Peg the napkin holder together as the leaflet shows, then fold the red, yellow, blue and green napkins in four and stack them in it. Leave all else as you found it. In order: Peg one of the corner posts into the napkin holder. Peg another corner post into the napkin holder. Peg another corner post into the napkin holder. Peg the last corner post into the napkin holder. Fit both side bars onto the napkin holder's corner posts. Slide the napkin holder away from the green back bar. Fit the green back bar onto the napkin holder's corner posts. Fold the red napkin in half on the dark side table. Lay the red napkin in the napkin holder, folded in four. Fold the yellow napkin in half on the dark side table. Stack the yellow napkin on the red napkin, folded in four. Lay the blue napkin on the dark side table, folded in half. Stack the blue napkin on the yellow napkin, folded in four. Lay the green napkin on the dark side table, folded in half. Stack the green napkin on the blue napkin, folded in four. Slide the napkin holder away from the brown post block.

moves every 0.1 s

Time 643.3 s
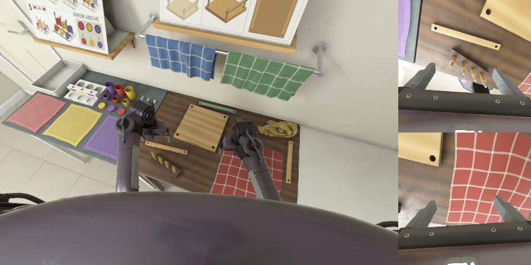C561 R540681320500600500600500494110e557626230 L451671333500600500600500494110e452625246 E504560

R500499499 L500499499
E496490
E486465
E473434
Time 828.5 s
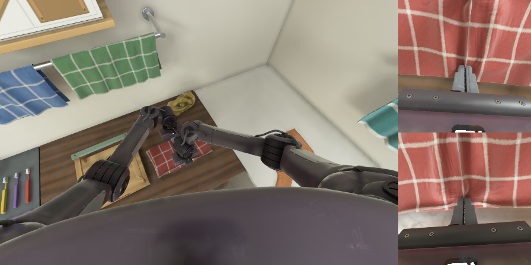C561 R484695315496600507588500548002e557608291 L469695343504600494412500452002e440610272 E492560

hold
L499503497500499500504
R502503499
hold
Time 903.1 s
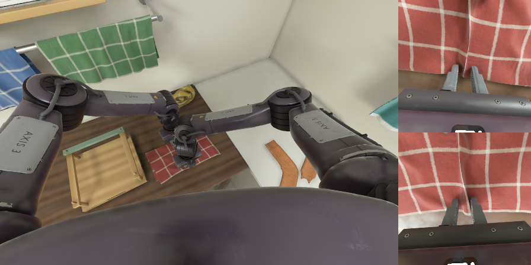C561 R488683308497600505586500551023e557583309 L473683335502600496414500449023e430565299 E492560

hold
L500503498
R502504499500500500496 L500503498499500499496
hold
R501503499
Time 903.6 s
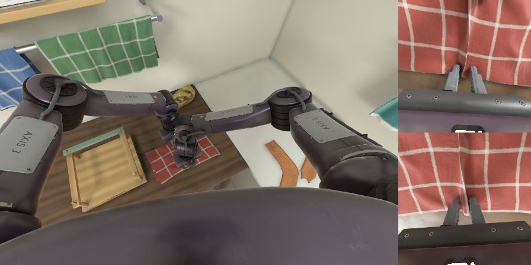C561 R488683308497600505586500551019e557583309 L473683335503600495414500449020e430565299 E492560

hold
R501503499500500500496 L501504498500500499495
hold
R502504499
hold
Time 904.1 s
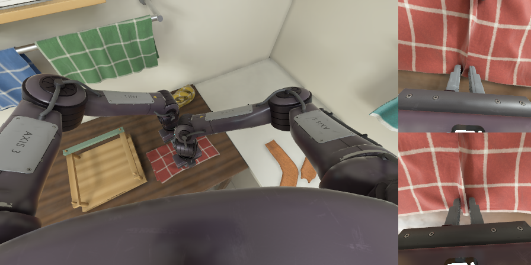C561 R488683308497600505586500551016e557583309 L473683335503600495414500449015e429565299 E492560

R501503499500500499495 L501503499500500500496
hold
R501504499500500500500 L500504499
hold
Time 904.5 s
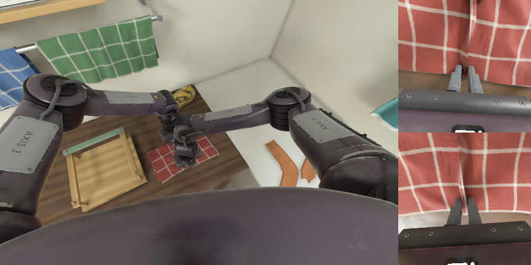C561 R488683308497600505586500551011e557583309 L473683335502600495414500449011e430565299 E492560

R501503499500500500496 L500503498500500499496
hold
R501503499500500500497 L500504499500500500497
hold
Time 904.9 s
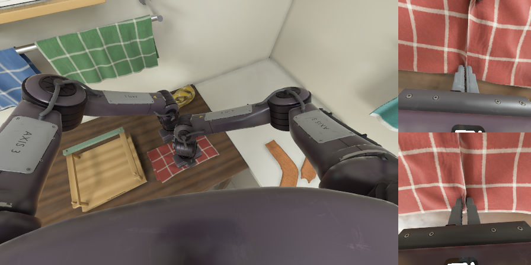C561 R488683308497600505586500551008e557583309 L473683335503600496414500449002e429565298 E492560

R501503499500500500497 L500503499
hold
L500504499500500499497
hold
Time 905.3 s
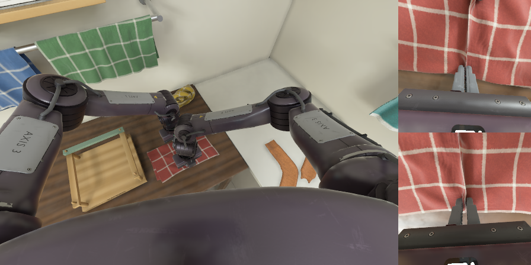C561 R488683308497600504586500551007e557583309 L473683335503600496414500449002e429565299 E492560

hold
R501504499 L500503498500500500504
hold
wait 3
R501502499 L499501499
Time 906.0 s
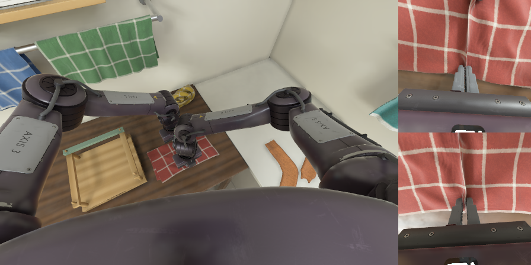C561 R488683308497600504586500551007e557583309 L473683335503600496414500449002e429565299 E492560

R501499499 L499499499
R501495499 L500495499
R501492499 L500491498
R501490498 L500489498500501500500
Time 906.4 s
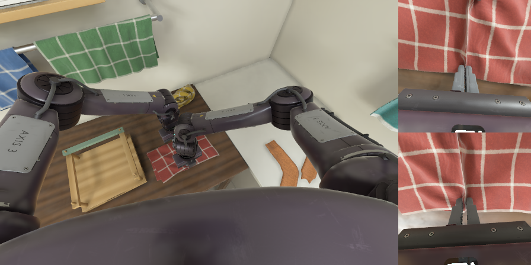C561 R488681308497600504586500551007e558582309 L473681334503600495414500449002e428563298 E492560

R500489498 L500489499
R500489499 L500490499
R501490499 L499490499
R500491499500501500500 L499490500
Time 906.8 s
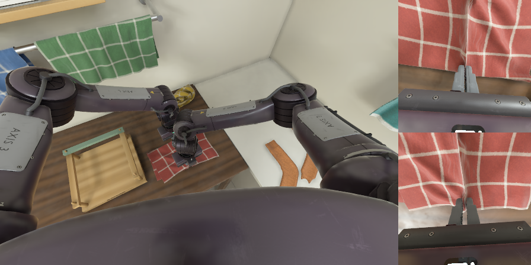C561 R488676308497600505586500551007e559580310 L473677334503600495414500450002e427560298 E492560

R500490499 L500490500
R501490499 L500490499
R501491499 L500490499
R501493499 L500492499
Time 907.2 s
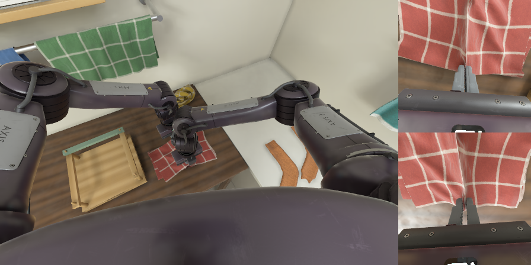C561 R488673308497600505586500550007e559579310 L473673334503600495414500450002e425558298 E492560

R500495499 L500495499
R500497499
hold
hold
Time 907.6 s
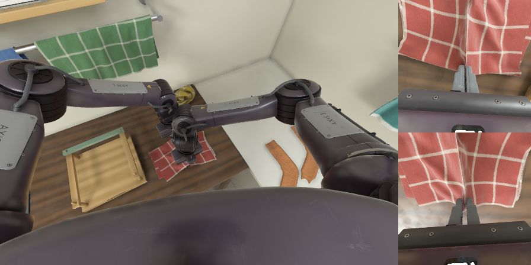C561 R488671308497600505586500550007e560578311 L473671334503600495414500450002e425557298 E492560

R500498499 L500498499
R500496499 L500496499
R500494499 L500494499
R501493499 L500492499
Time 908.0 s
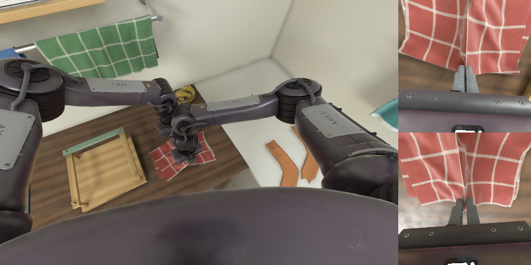C561 R488669308497600505586500550007e560578311 L473670334503600495414500450002e424556298 E492560

R501492499 L500491499
R500491499e499494502 L500491499
R500491499e498491503 L500492499
R500492498e497489504 L500492499
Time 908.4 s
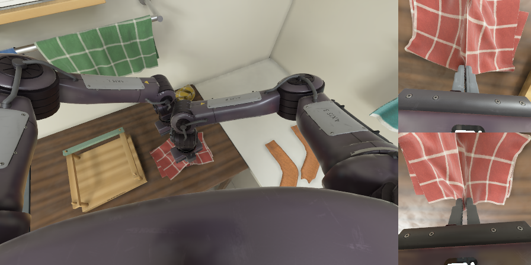C561 R488666308497600505586500550007e560575312 L473666334503600495414500450002e423554298 E492560

R500494498e498489504 L500493499
R500496499e498491503 L500495499
R501498499
hold
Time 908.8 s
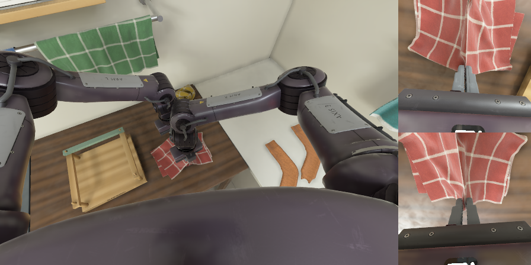C561 R488665308497600505586500550007e559572313 L473665334503600495414500450002e423553298 E492560

hold
R501502499 L500502499
R500506499 L500506499
R500509499 L500509499
R500511499 L500511500500500500500
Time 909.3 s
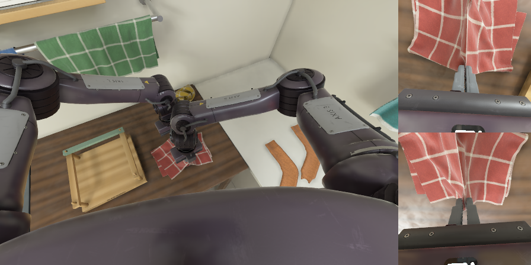C561 R488666308497600505586500550007e559573313 L473667334503600495414500450002e424555298 E492560

R501512499 L500512499
R501512499 L501512499
R500509498 L501508499
R500505499 L500505499
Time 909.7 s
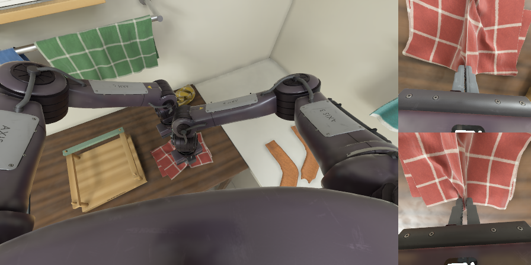C561 R488672308497600504586500550007e558576312 L473672334503600495414500450002e425558298 E492560

R500502499
hold
hold
R501499499500500500523 L500499499500500500528
hold
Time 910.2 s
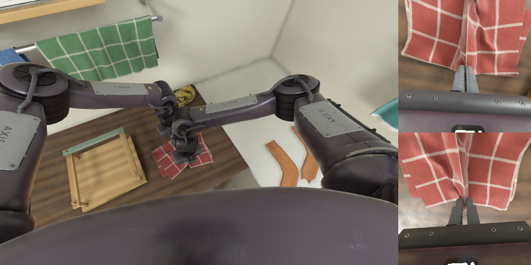C561 R488673308497600505586500550007e558576312 L473673334503600495414500450002e425558298 E492560

hold
hold
hold
hold
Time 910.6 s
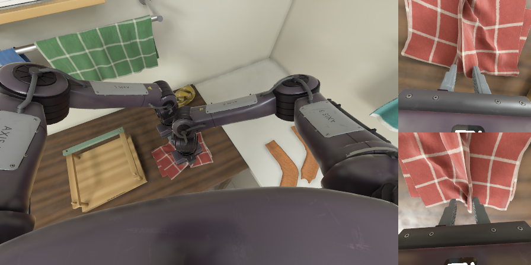C561 R488673308497600504586500550030e558576312 L473673334503600495414500450030e425558298 E492560

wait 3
R500499499
R500497499 L500497499
R500493499 L500493499
R500489499 L500489499
R500484499 L500484499
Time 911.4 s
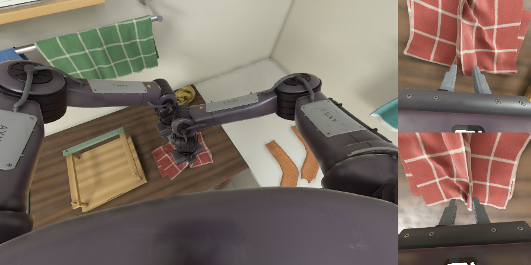C561 R488671308497600504586500550030e558575312 L473671334503600495414500450030e424557298 E492560

R500482499 L500482498e499487501
R501488499 L500487499e501492502
Le502499501
hold
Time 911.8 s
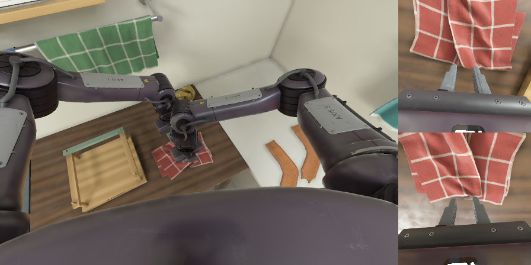C561 R488665308497600504586500550030e559573313 L472665334503600495414500450030e423553298 E492560

hold
R504497502500496500500 L498497497500497500500
R509494505500492500500 L494494496501494500500
R515492508500488500500 L491491496501491500500
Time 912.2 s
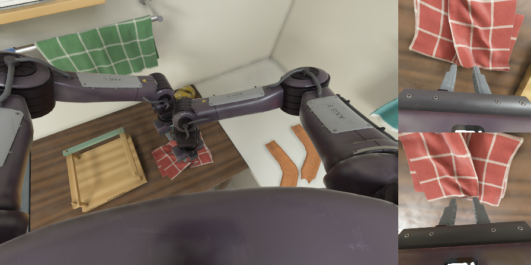C561 R490664309497600504583500555030e561571313 L471664333503600495416500446030e421553297 E492560

R519490510500485499500 L489490495500488501503
R519489512500484499500e516484502 L487491495500487501500
R518490514499484499500e516485501 L487492495501487500500
R514493514499483500500e512489500 L487493495501487500500
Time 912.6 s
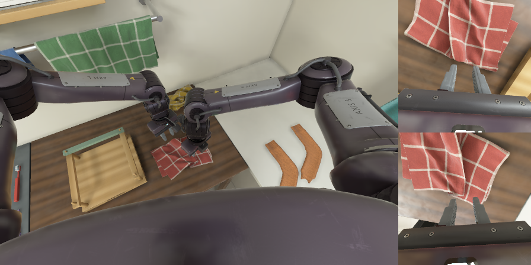C561 R498660315497600503568500573030e569566313 L466661332504600497428500431032e414551294 E492560

R510495515500483500500e506489501 L488495495500486501500
R507498514500484499500e502493501 L489497496500485501500
R504499515500484499500e498495501 L490498497500485501500
R502500514500483499500 L491500496500485501500
